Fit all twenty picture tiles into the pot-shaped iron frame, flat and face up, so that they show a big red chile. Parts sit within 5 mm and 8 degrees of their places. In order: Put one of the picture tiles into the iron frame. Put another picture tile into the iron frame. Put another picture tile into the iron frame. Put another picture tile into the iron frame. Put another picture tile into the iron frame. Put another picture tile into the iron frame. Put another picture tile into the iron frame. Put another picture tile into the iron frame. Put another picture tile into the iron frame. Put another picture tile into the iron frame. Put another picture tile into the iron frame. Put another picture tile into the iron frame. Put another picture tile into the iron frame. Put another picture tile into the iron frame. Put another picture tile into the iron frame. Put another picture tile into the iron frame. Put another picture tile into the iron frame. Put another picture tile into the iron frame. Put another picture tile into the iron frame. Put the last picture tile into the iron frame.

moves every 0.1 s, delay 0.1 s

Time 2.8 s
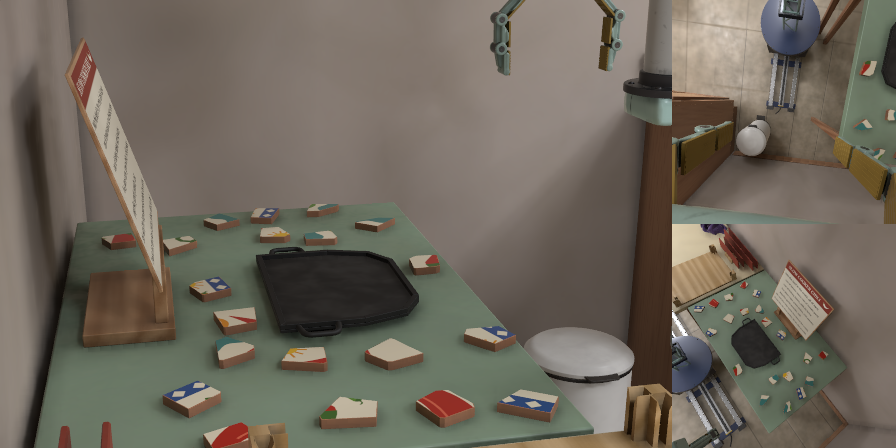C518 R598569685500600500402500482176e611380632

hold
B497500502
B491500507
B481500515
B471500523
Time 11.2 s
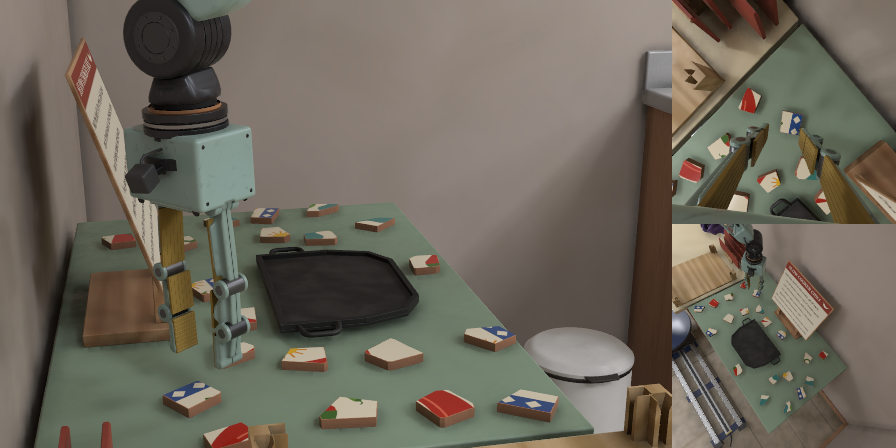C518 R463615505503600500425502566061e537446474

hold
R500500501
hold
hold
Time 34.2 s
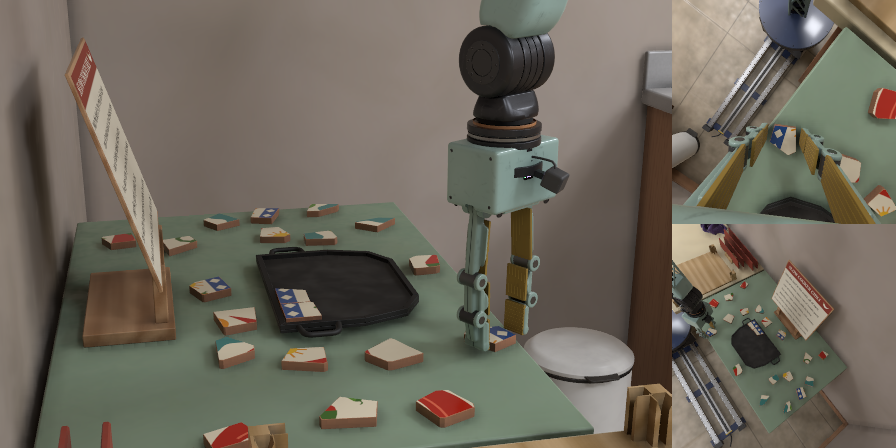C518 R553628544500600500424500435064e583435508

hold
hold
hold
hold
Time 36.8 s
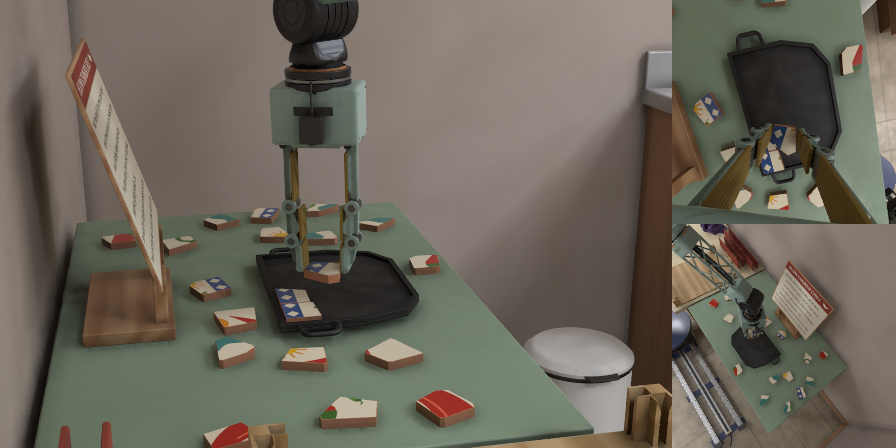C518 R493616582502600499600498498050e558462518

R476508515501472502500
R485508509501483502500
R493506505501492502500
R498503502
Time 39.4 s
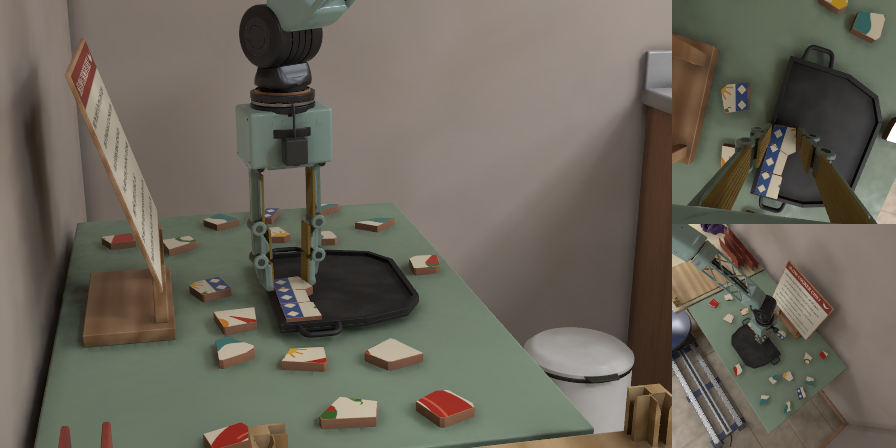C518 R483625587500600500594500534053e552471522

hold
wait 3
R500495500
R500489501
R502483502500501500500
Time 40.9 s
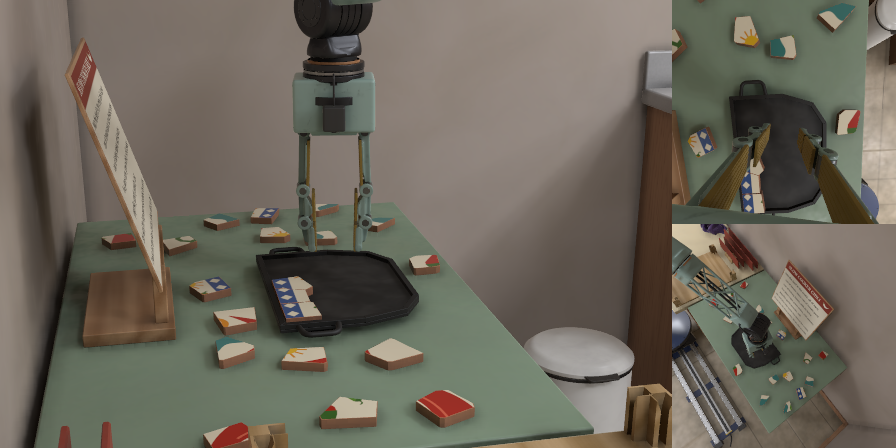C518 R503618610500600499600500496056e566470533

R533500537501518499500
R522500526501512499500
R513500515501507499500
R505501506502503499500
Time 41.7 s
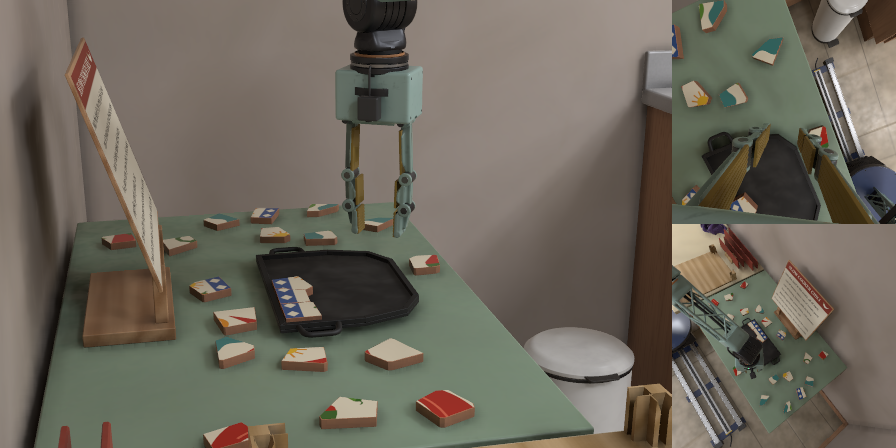C518 R518618626500600500594500467056e575473542

hold
B503499501
B509495503
B518489506
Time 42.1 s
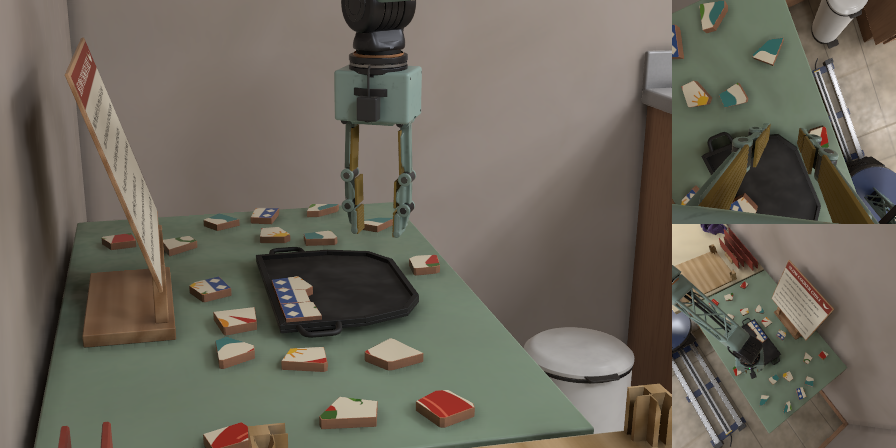C518 R517618627500600500594500467056e574473542

B528483509
B538478512
B545473515
B551469517
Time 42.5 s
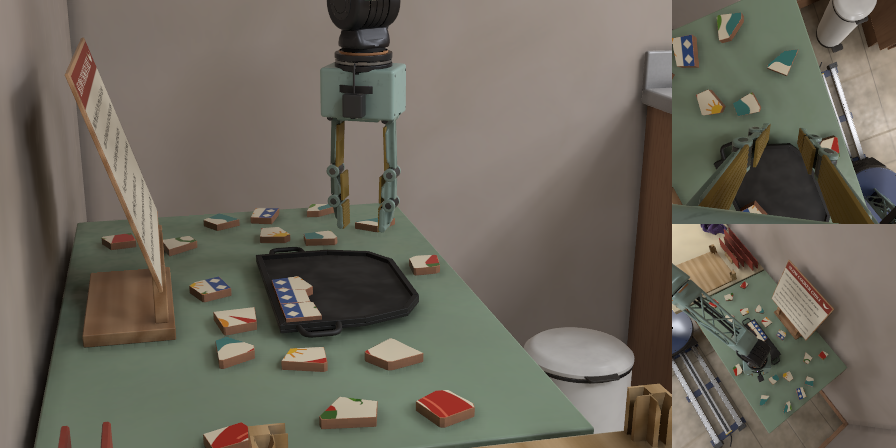C518 R509618637500600501595500470056e567473557

B555466519
B558463520
B559461521
B558460521
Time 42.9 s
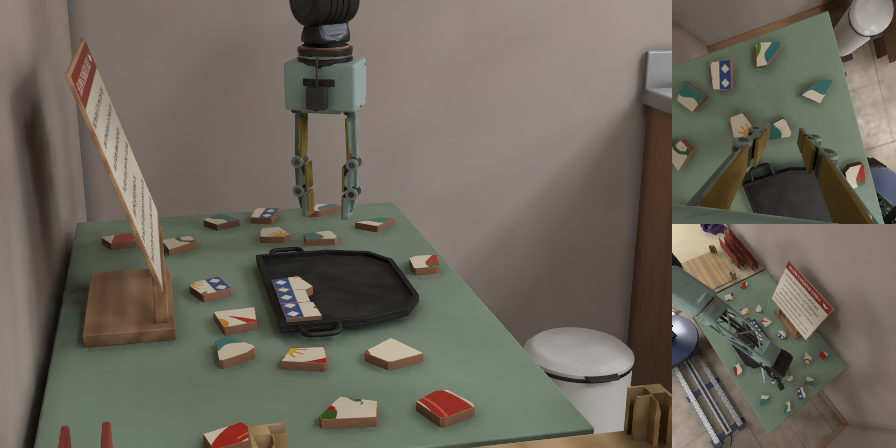C518 R493618655500600501597500475056e555473579

B556461520
B552463518
B546465517
B540469515
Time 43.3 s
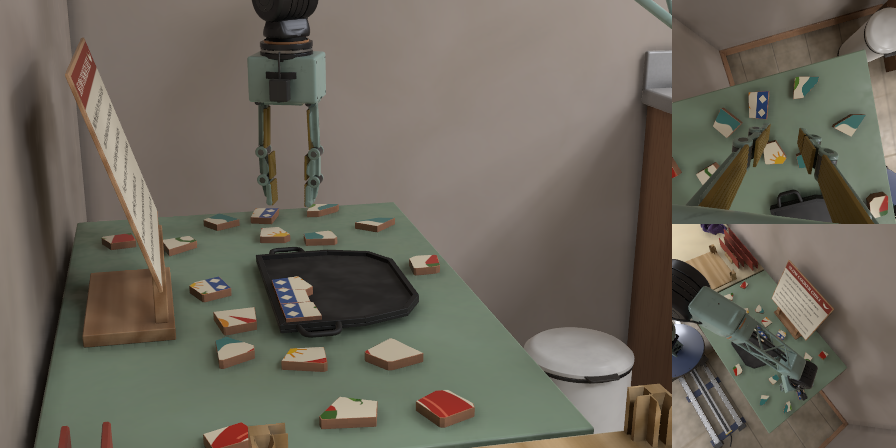C518 R479618671500600500598500480056e546473595

B533475512
B524481509
B515487506
hold
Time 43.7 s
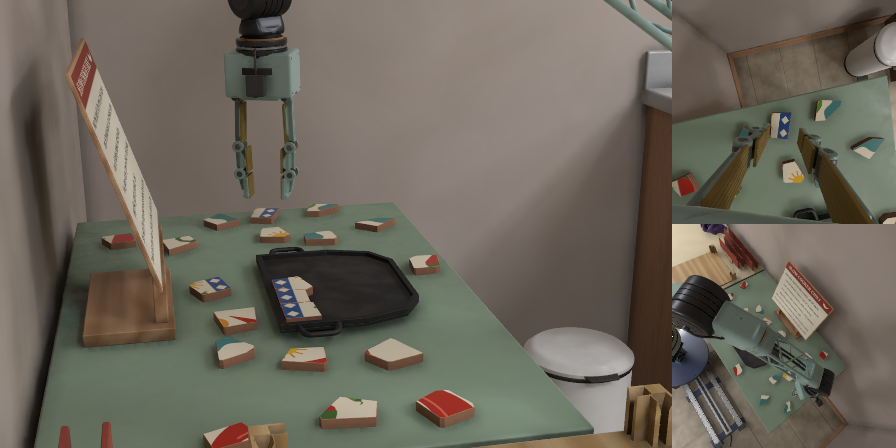C518 R469618683501600500599499483056e539473609

hold
hold
hold
hold
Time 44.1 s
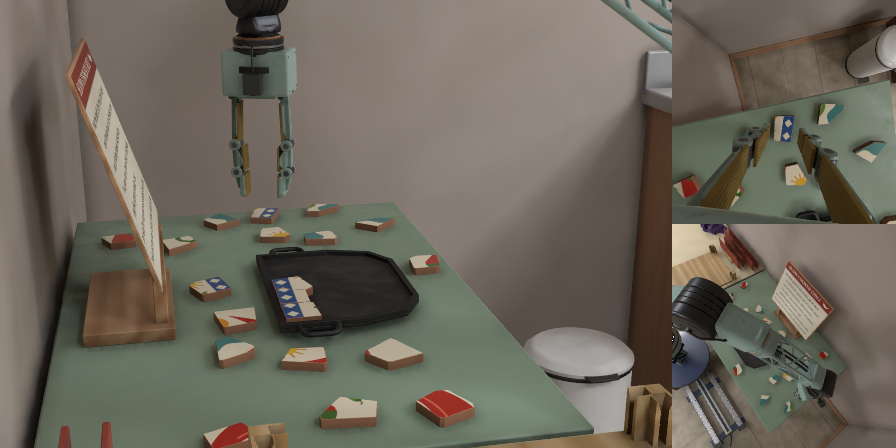C518 R468618684500600500599500484056e538473610

hold
R499503499
R499507498
R499514498
R499519498
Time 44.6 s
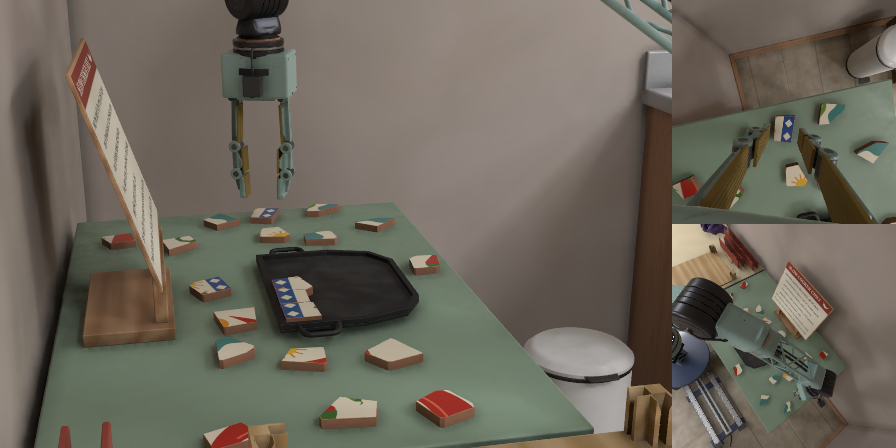C518 R467619683500600500599500484056e538474611

R499520499
R500516500
R501509500
R500505500
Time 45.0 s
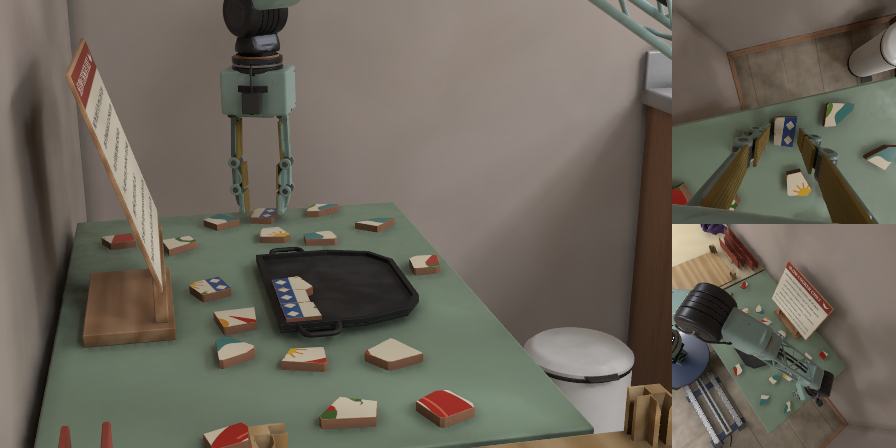C518 R467626683500600500599500484056e536477612

hold
hold
R500500500500500500483
hold
hold
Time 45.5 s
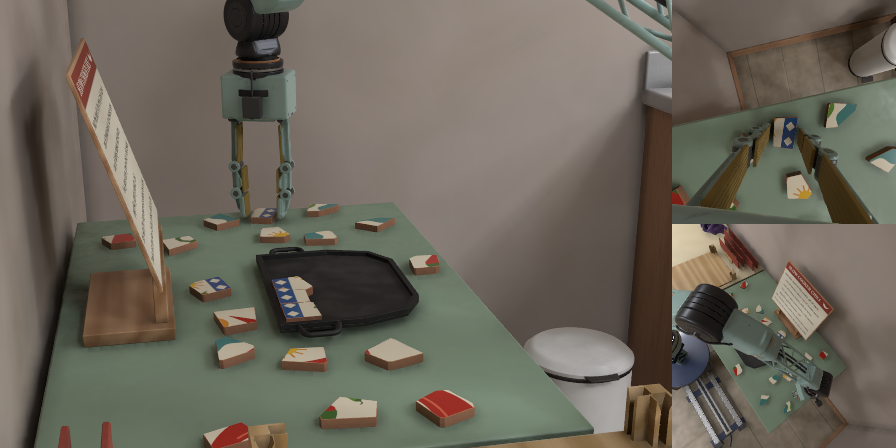C518 R467628683500600500599500484056e536478612

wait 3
R500500500500500500495
hold
hold
R500494500
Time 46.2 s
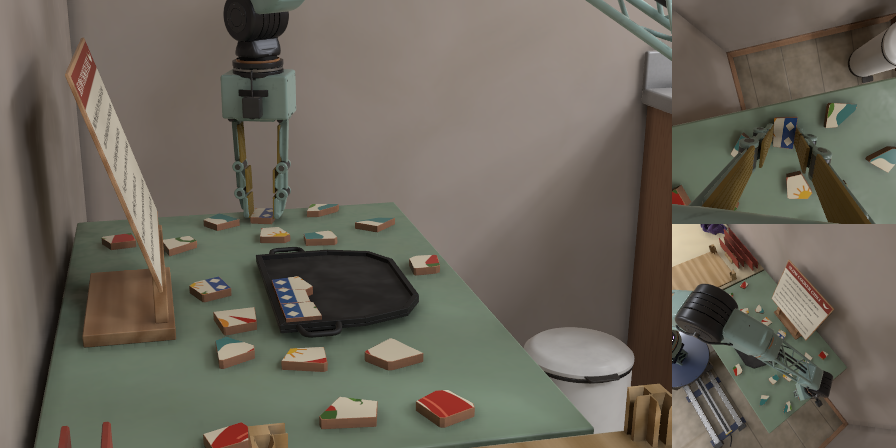C518 R467628683500600500599500484042e536478612

R500487500
R501476498500502500500
R501472494500507500500
R503476482499520500500
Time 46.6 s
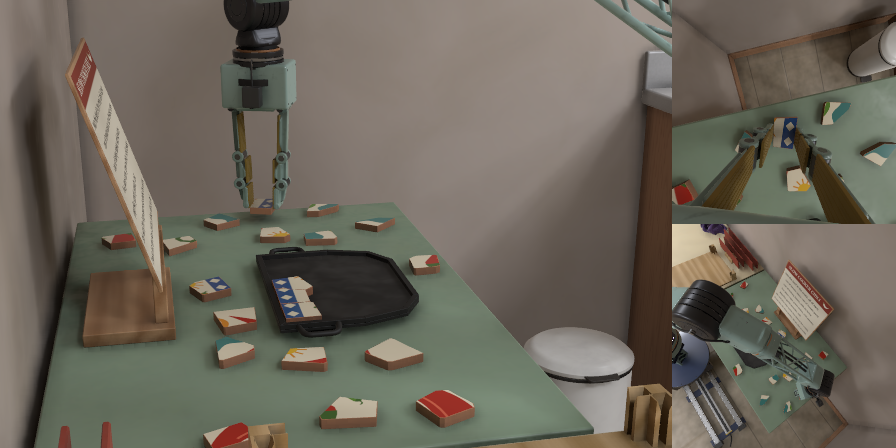C518 R467620682500600501598501480042e538473610

R504486471499533499500
R505494465499539499500
R505497465499539499500
R506499466499539499500
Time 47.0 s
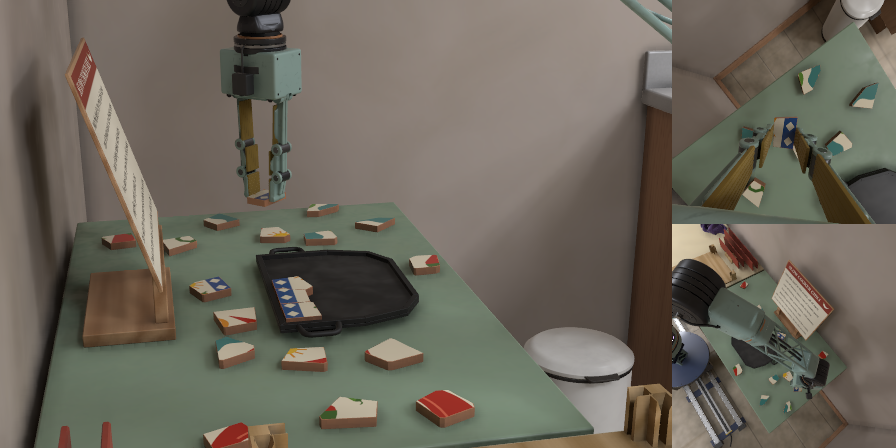C518 R469616671499600501580501440042e539465604

R505500466499539499500
R505500465499539500500
R505500465499539500500
R506499466498539499500
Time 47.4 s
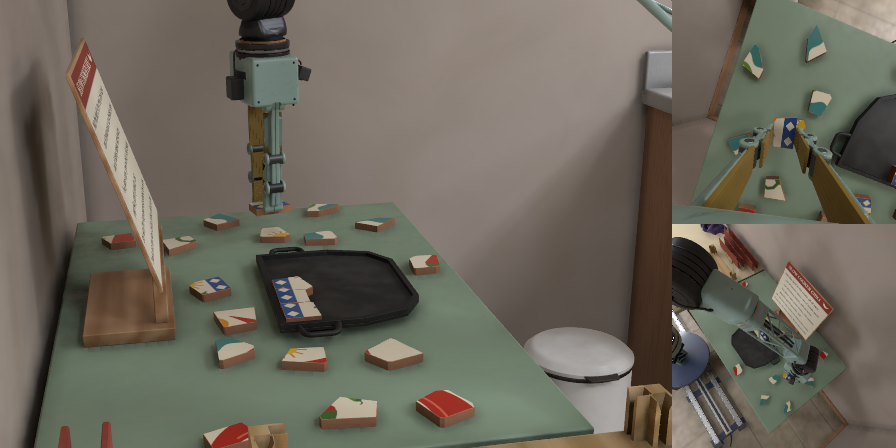C518 R471616657499600501535502406042e540457596

R506499466498539499500
R506499466498539499500
R505500466499539500500
R505500465499539500500
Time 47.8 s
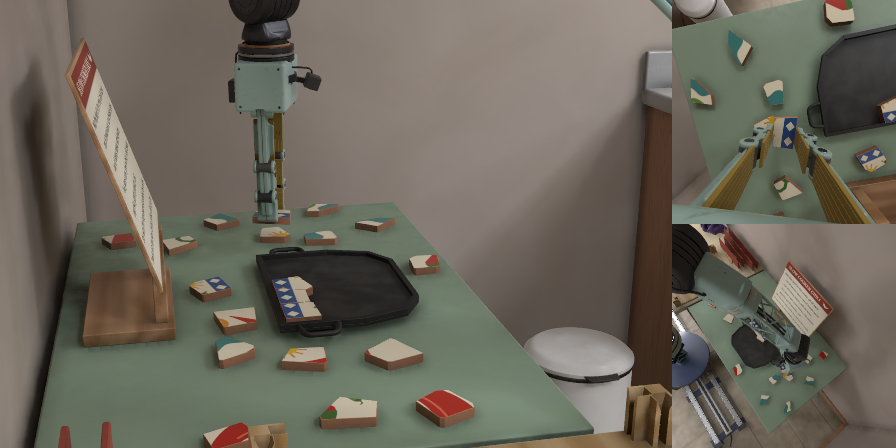C518 R474616643500600501479501402042e540451589

R505500465499539499500
R506499466499540499500
R505499466498539500500
R506499466498539500500
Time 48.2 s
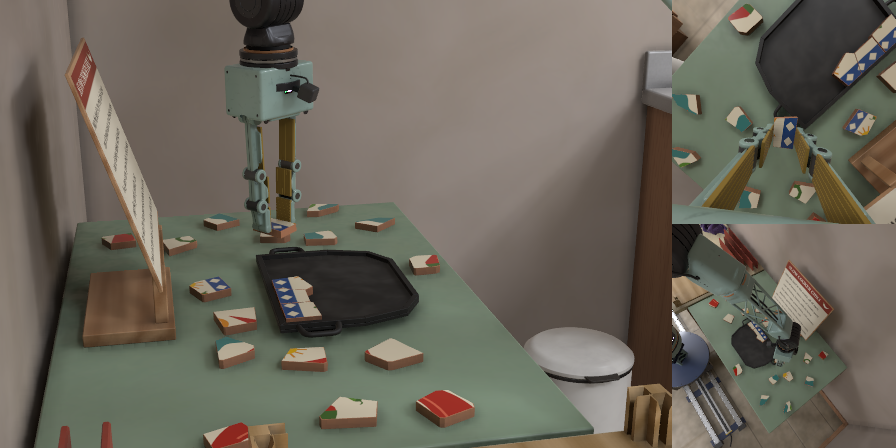C518 R476616628500600501429501429042e541445581

R505500468499537500500
R504500472499532499500
R503501478499525499500
R502503486498515499500
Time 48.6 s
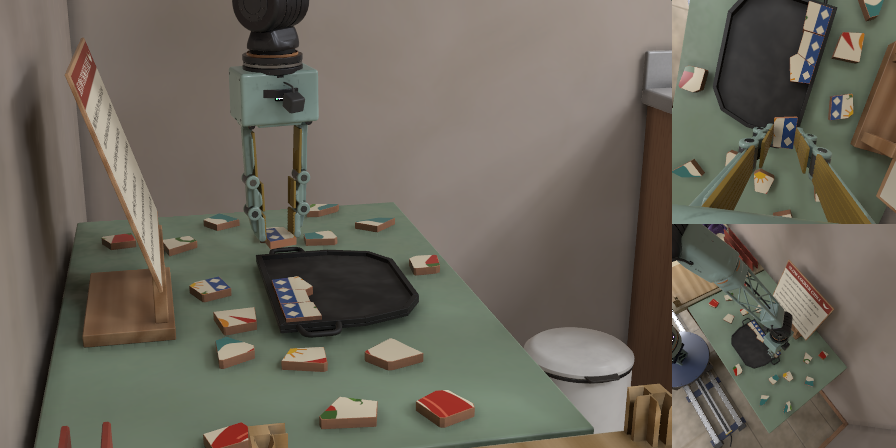C518 R478616615500600501403500475042e541441573

R501504494499507500500
R501507499499502500500
R501507500
R500506500
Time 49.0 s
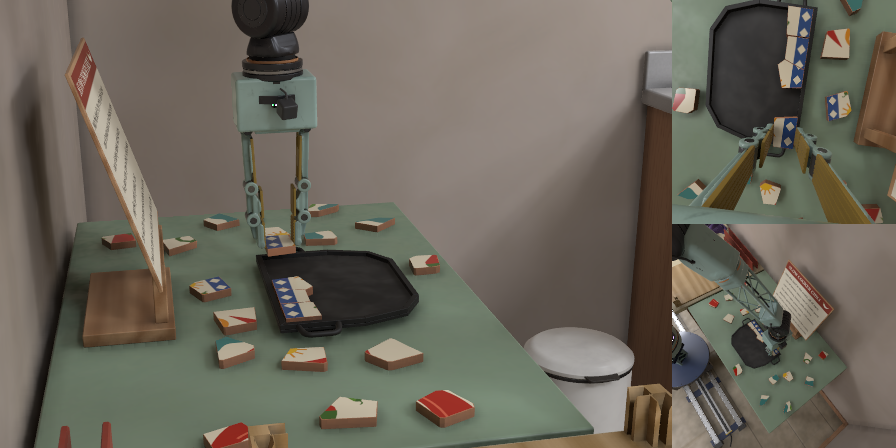C518 R478618613500600500402500481042e540441573

R500504500
hold
R500501500
hold
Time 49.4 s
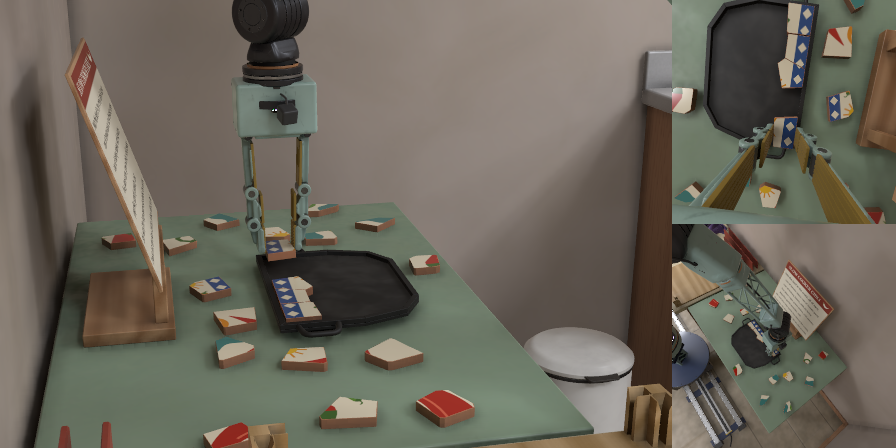C518 R478620613500600500402500481042e539442573

hold
R500501499
R500503499500499500500
R500506499
R500507500
R500507500
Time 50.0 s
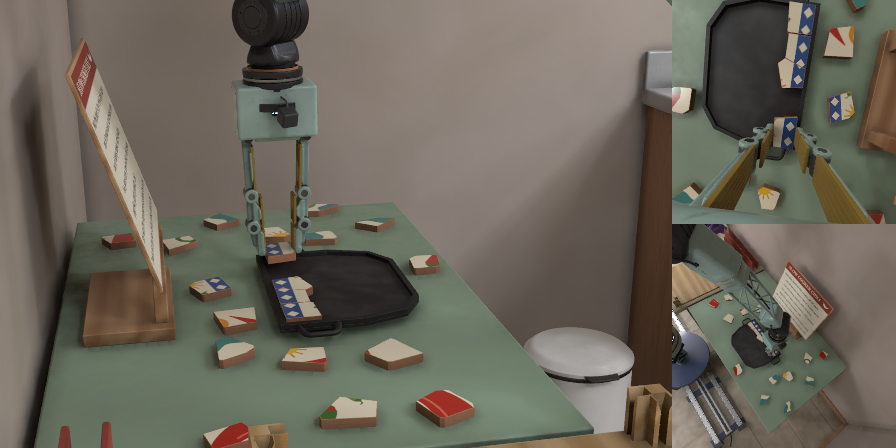C518 R478621613500600500402500480042e538443574

R500506500
R500505500
R499504501
R498503502
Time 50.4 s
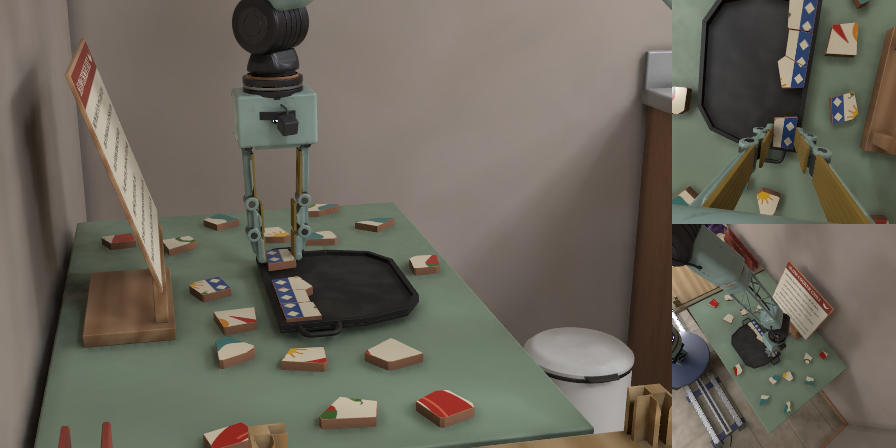C518 R478624613500600500402500480042e537445575

hold
R500501500
hold
hold
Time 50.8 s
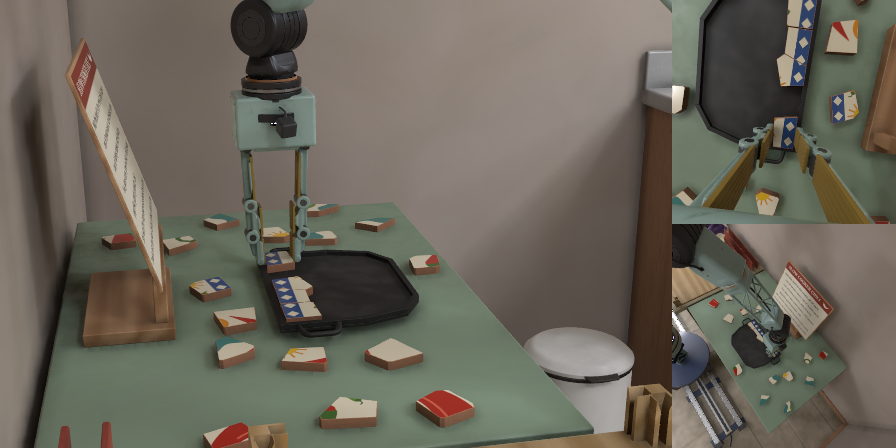C518 R478625613500600500402500480042e537445575

R500501500500500500510
R499501500500500500506
hold
hold
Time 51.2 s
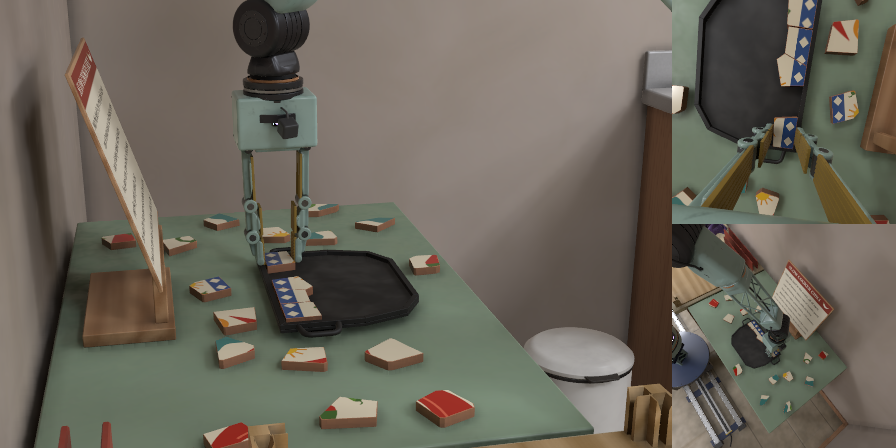C518 R478625613500600500402500480051e537445575

hold
hold
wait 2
R501495500
R501489500500500500519
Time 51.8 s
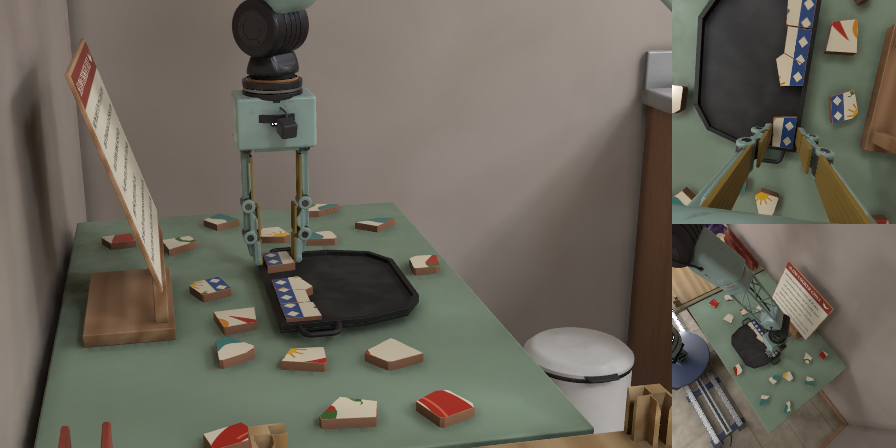C518 R478624613500600500402500480048e537445575

R499484499500502500500
R495483496500507500500
R487488488500519499500
R479495481500530499500
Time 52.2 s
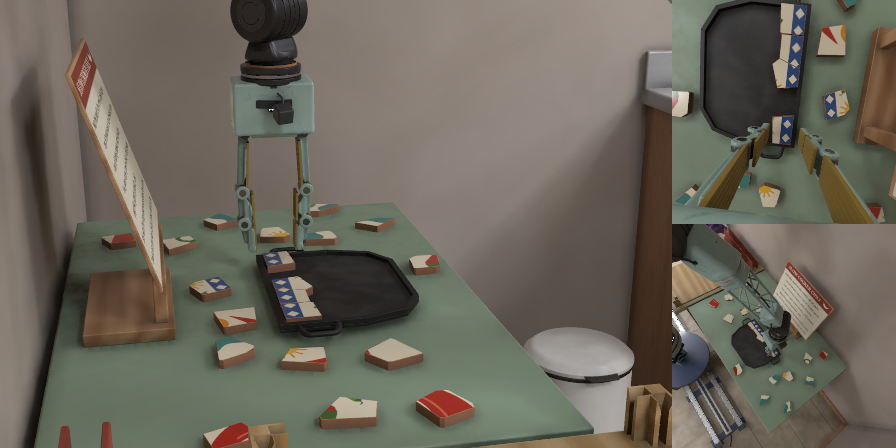C518 R476618611499600500400500493067e539442572

R473501476500536499500
R473501476500537500500
R474500475500538501500
R474502476500538501500
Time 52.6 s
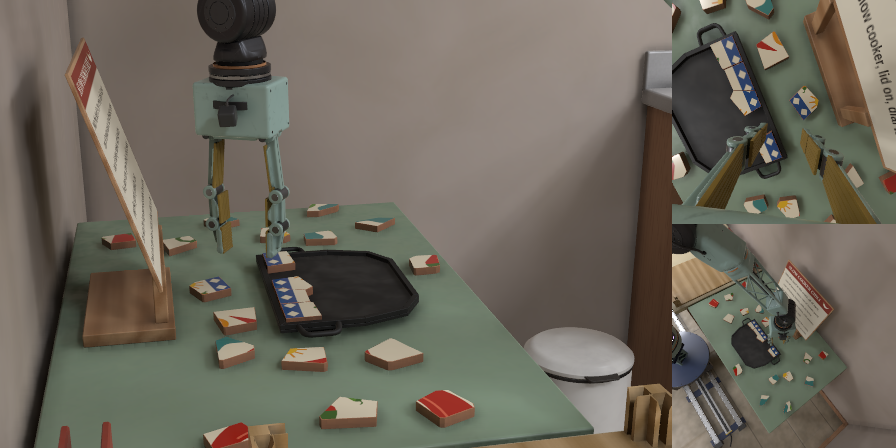C518 R465618602501600501410500544067e532444565

R474503476499537501500
R478506480499531501500
R484506485499524501500
R491506491500514501500
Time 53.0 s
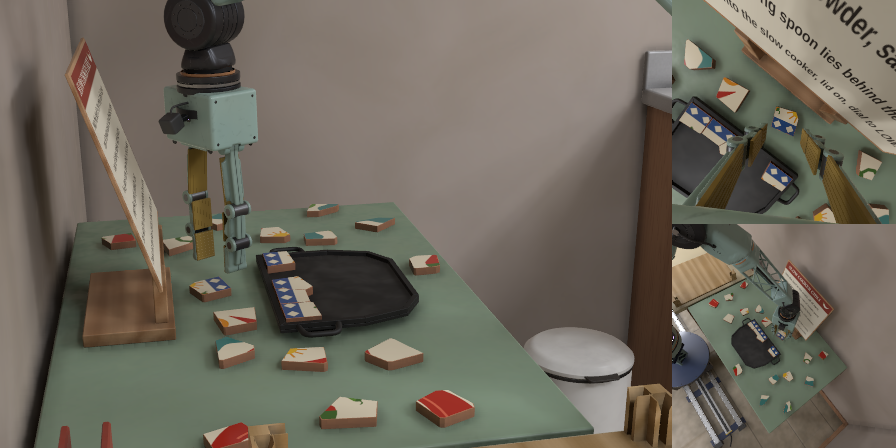C518 R456620593501600500439500579067e526447560

R496504496500506501500
hold
hold
R500500500
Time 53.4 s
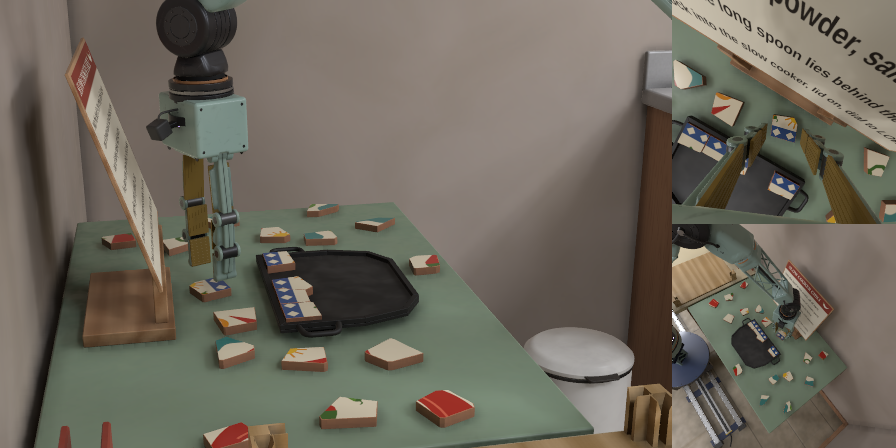C518 R455621592501600501443500582067e525448560

hold
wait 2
R500502500
R500505500
R500509500
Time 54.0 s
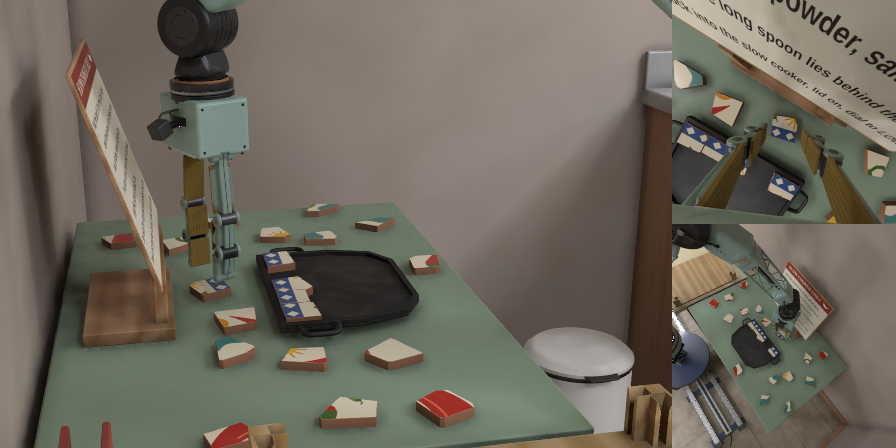C518 R455622592500600500443500582067e525448560

R500513500
R500513500
R500511500
R500506500
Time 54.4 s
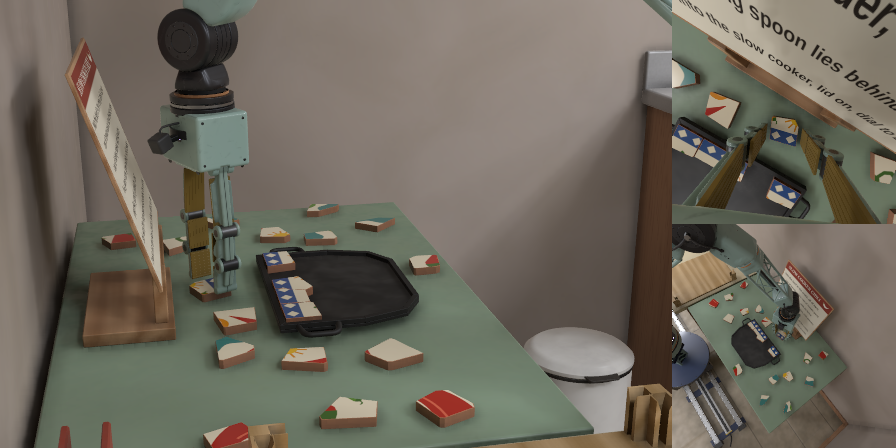C518 R455626592500600500443500582067e523451561

R500503500
hold
R500500500500499500483
hold
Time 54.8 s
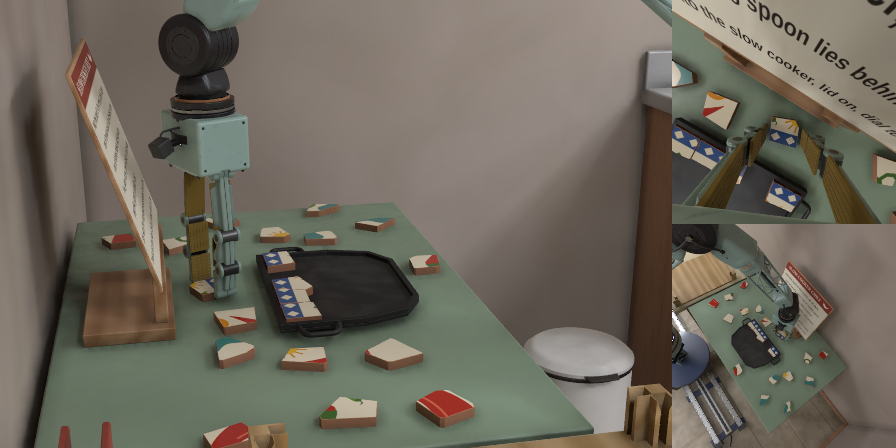C518 R455628592500600500443500582067e523452561

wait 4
R500500500500500500495
hold
hold
R500494500
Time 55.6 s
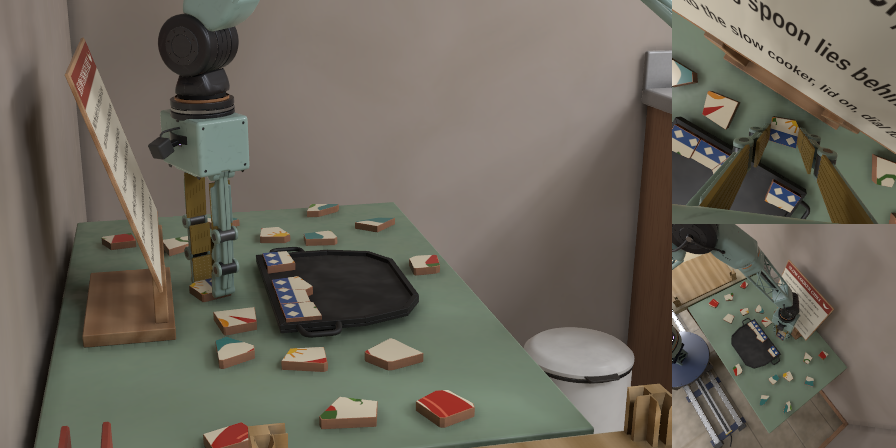C518 R455628592500600500442500582054e522452561

R500487500
R501476500500498500500
R502471500500494500500
R506476501499481500500
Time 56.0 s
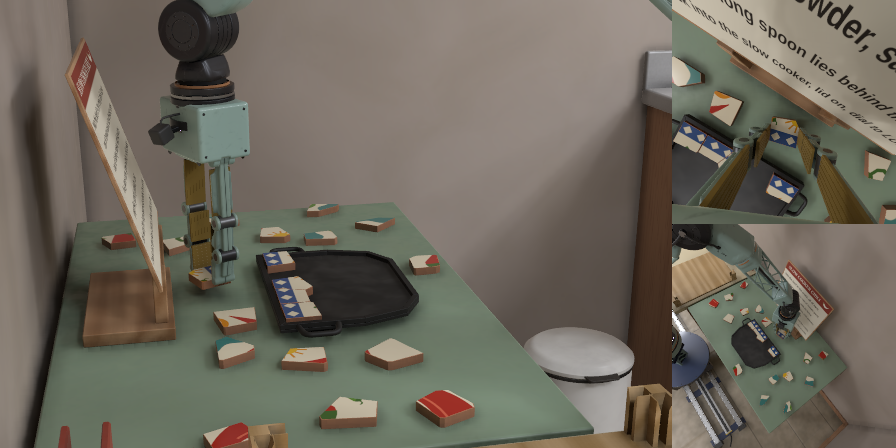C518 R455619592500600501439499580054e527447560

R510486503499467500500
R513496503499460499500
R513499503500459499500
R513500503500459500500
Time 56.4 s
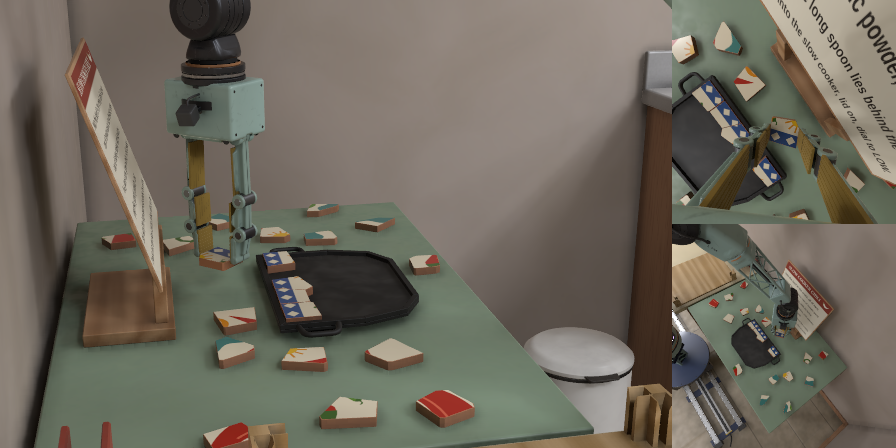C518 R459616593500600500411500545054e530443560

R513500503500460500500
R513499503500460500500
R513500503500460499500
R513500503500460499500
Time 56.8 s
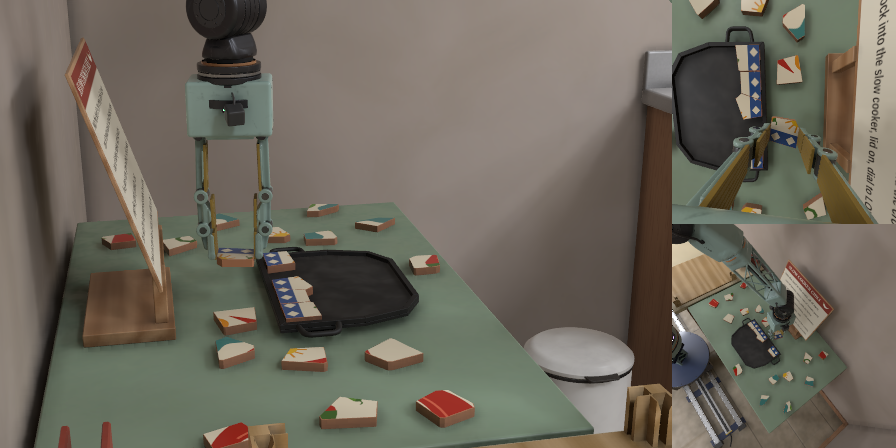C518 R464616594499600500401499489054e533441561

R513500503500460499500
R513499503500459500500
R513500503500459500500
R513500503500459500500
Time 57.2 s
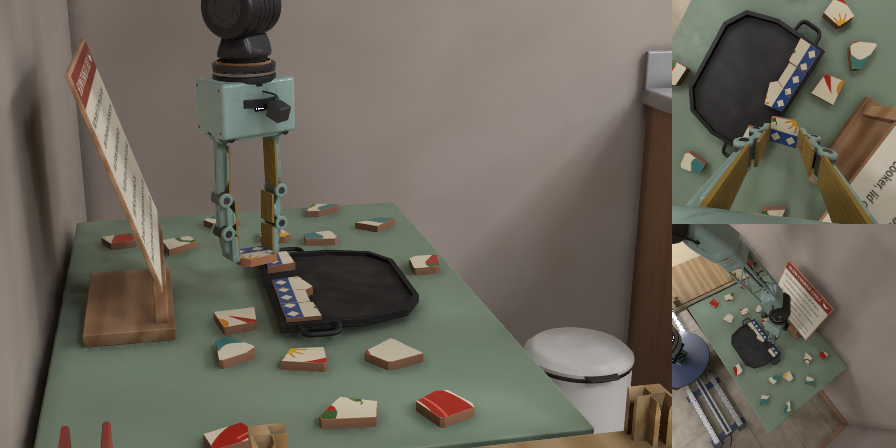C518 R470616596500600500424500435054e535440562

R513500503500460499500
R513500503500460499500
R513500503500459499500
R513501503500459500500
